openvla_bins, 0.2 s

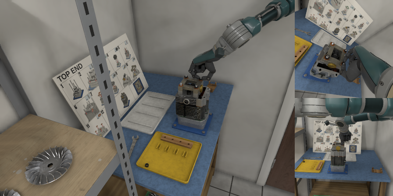R 217 -75 848, 6 81 59, -82 -30 50, 2, tips 17 34 107, 19 57 108, 6 45 62, -10 42 56, -22 41 51. Base. Camera 1443, -10 -82 -57

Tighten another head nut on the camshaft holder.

129 128 128 132 165 153 0 128 128 128 128 128 128 128 128 128 128 128 128 128 128 128 128 128 128
